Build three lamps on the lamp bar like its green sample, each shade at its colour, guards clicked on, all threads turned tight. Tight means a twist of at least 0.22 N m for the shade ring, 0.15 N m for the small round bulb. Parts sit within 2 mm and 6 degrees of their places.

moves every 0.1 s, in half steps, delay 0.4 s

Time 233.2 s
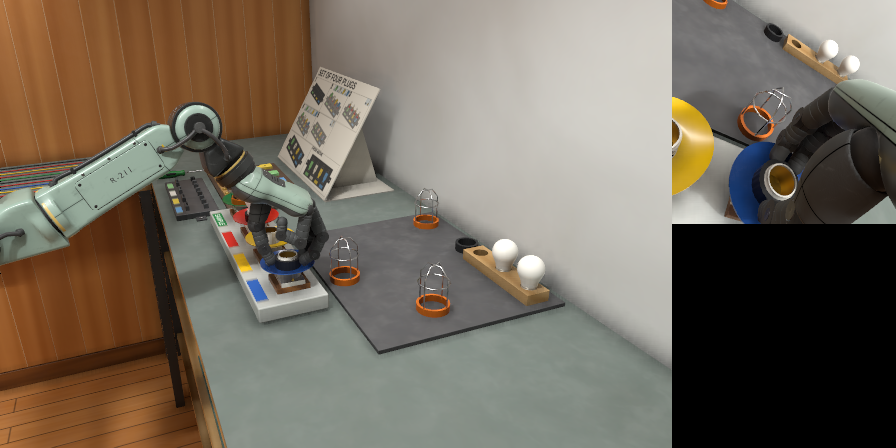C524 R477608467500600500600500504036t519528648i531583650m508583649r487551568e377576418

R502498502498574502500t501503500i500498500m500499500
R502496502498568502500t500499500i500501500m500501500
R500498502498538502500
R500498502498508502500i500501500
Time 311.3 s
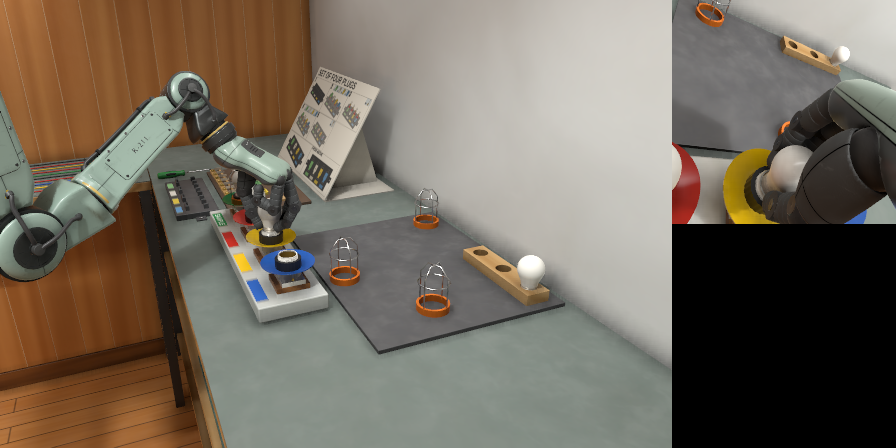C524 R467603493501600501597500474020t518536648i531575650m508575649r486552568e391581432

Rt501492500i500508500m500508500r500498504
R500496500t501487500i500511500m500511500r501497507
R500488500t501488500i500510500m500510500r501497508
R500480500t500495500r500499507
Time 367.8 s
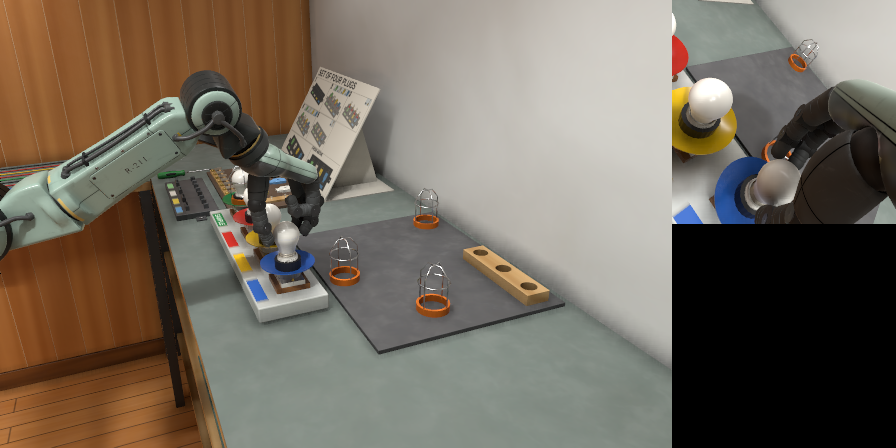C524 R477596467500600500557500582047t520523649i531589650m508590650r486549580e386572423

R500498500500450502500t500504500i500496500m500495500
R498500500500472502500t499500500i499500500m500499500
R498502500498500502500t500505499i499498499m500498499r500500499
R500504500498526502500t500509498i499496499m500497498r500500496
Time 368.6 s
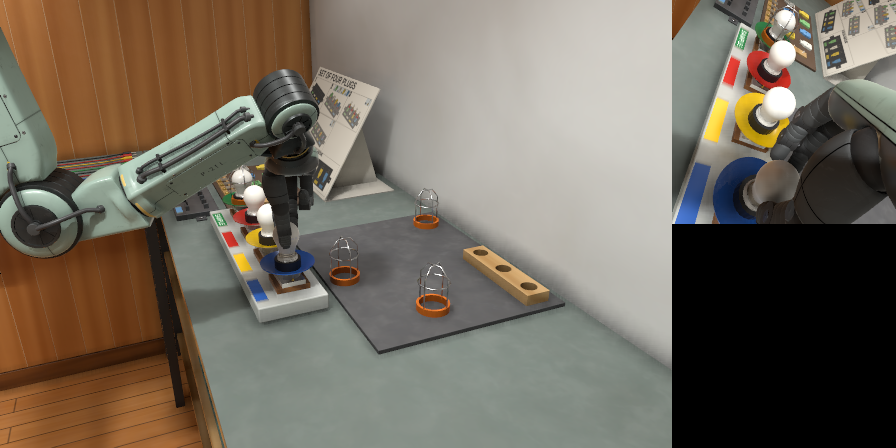C524 R477596467500600500502500600038t519527648i531585649m508585650r486549578e402570425

R498502502500572498500r500501497
R498502500500568498500
R500502500500564500500r500501497
R500502502500564500500
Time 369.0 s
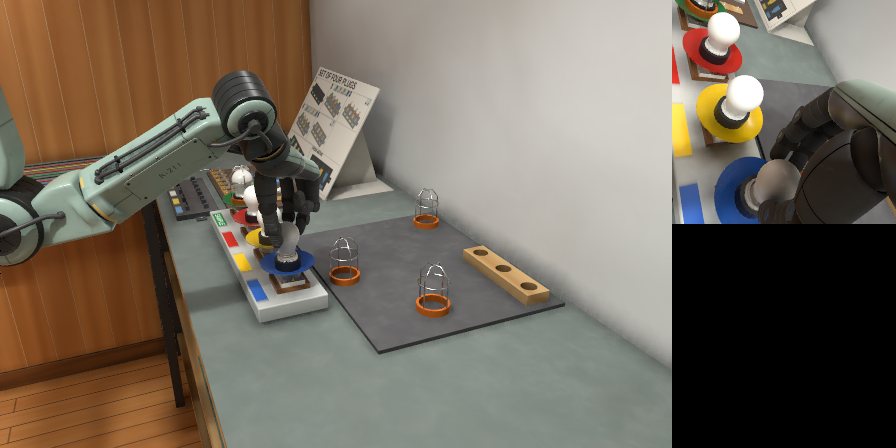C524 R477597467499600500552500585038t519528648i531584649m508585649r486549574e386572423

R498502502500564498500t502510498r500501497
R498502502500562498500
R500502502500562500500
R500502502500564500500r500501499
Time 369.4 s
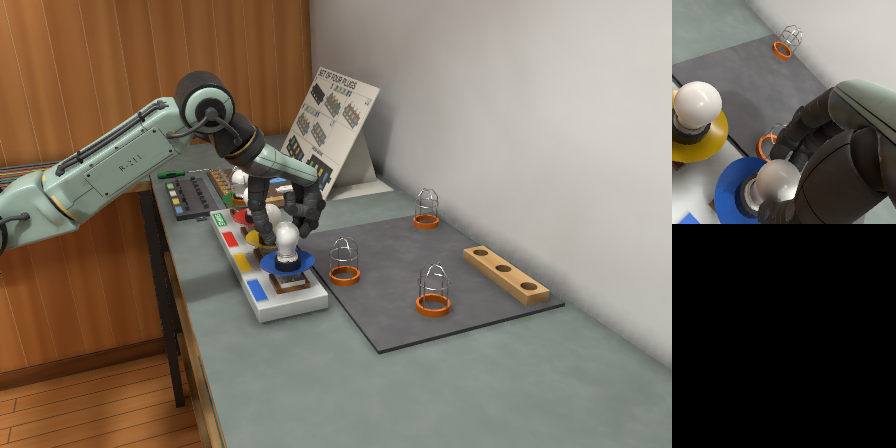C524 R477597467499600500590500544038t519528648i531584649m508585650r486550570e378572420

R500502502498568500500
R500502502498572502500
R500502502500572502500t502507499i499497500m500496499
R500502502500574502500t500502500i500499500m500499500
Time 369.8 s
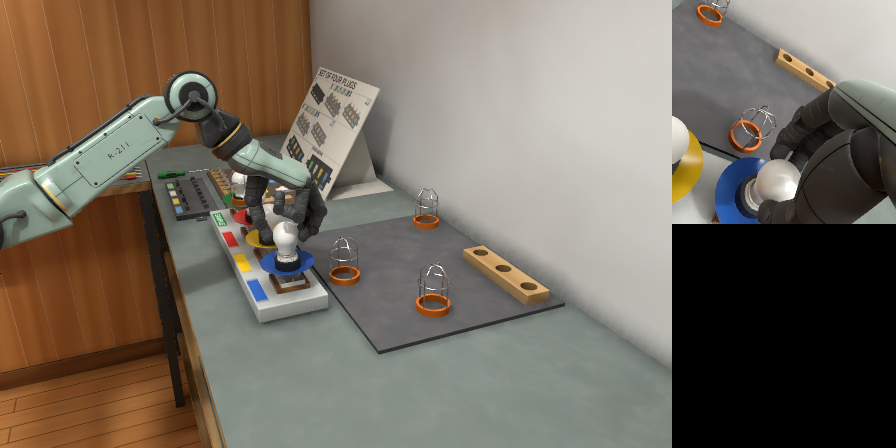C524 R477597467500600501600500498037t519528648i531584649m508585650r486551568e379572420

R500502502498560502500t500499500i500501500m500501500
R500500502498502500500
R500498500500444500500t500499500i500501500m500501500
R498498498500422500500t500499500i500501500m500501500
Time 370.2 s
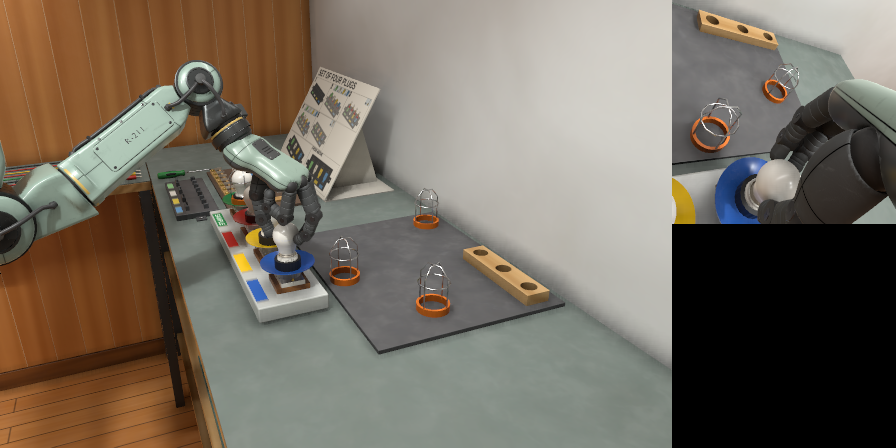C524 R477597467500600501584500446038t519528648i531585650m508585650r486551568e389572427

R498498498500426500500t500497500i500503500m500503500
R498498500500432500500
R500500500500434498500t500498500m500501500
R500500500502436498500m500501500r500499503
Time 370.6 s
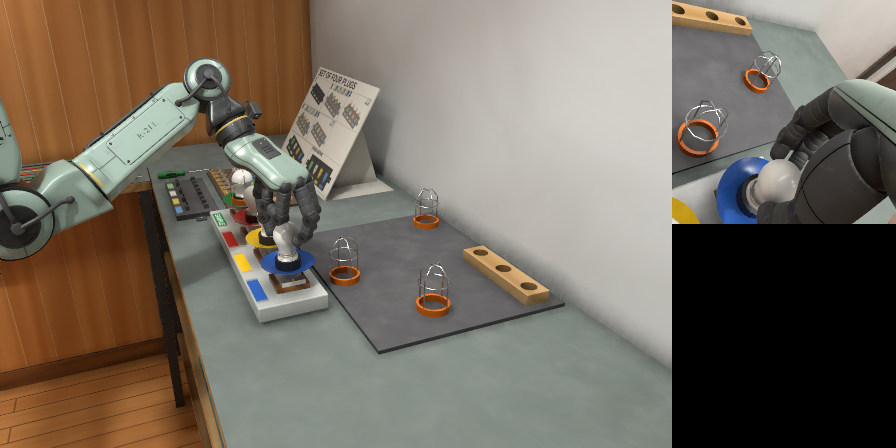C524 R477597467500600500592500461041t519526648i531586650m508587650r486551568e385572423

R500498498502438498500r500498507
R500498498500438498500t500499500i500501500r500497508
R500500498500438500500r500498507
R500500498502438500500r500499505
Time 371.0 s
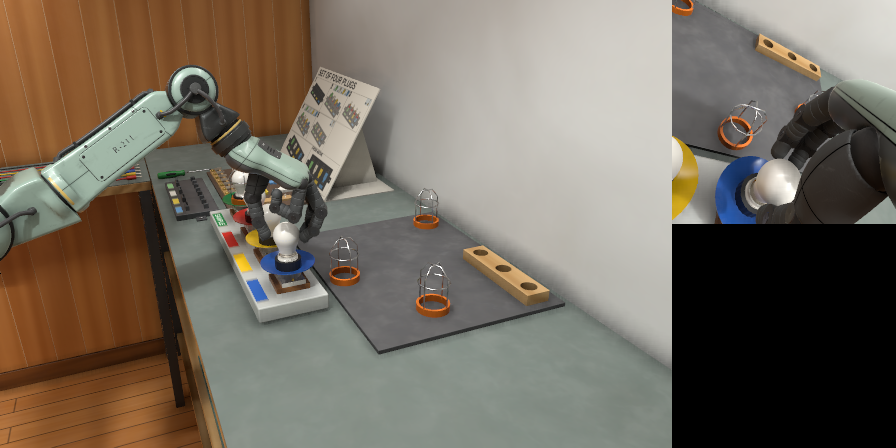C524 R477597467500600499599500512046t519524648i531589650m508589650r486551568e378572419

R500500500502438500500
R502500500500434500500r500500502
R502500498500428500500
R502500498500426502500m500499500
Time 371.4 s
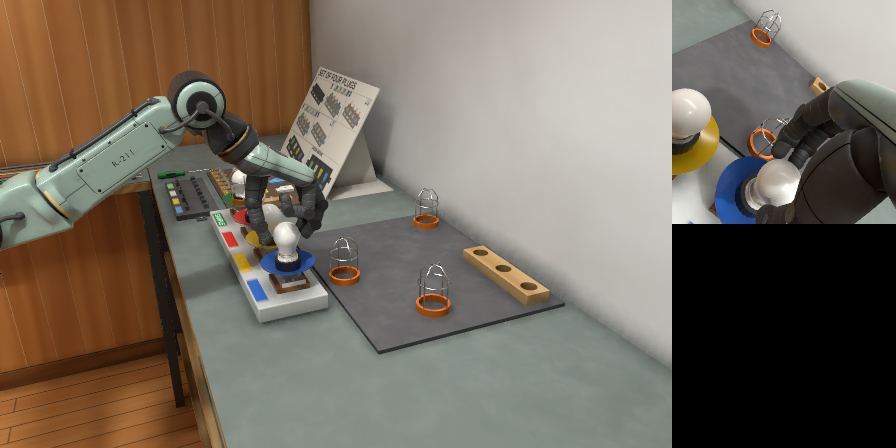C524 R476597467500600500579500562048t519523648i531589650m508590650r486548578e379572421

R502500498500426502500t500504500i499497500m500495500
R502500498500426502500i500496500
R500500500500442502500t500504500i500496500m500495500
R500500500498464502500t500504500i500496500m500500499
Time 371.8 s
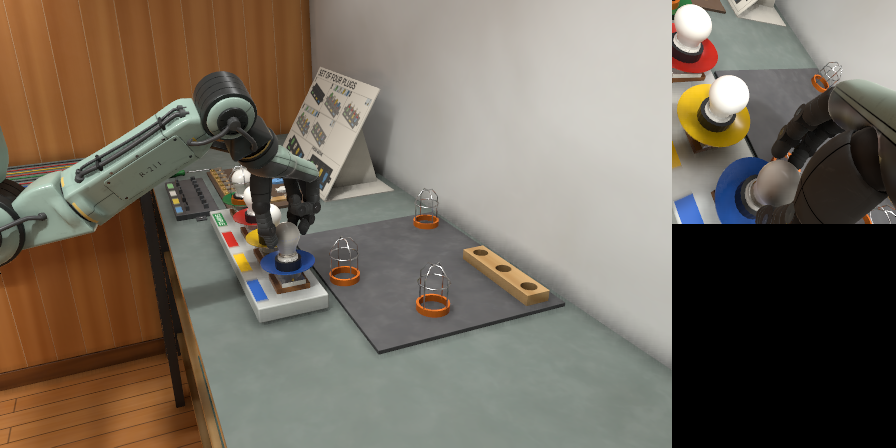C524 R477597467501600500543499590048t519523648i531589650m508590650r486548579e391572424

R500500500498490502500t501500500i500501500m500499499
R498502500500514502500t501504499i499499500m500497499r500500499
R498502500500544500500t501508498i499497499m500494499r500500496
R498502500500570500500t501510498i499495499m500494499
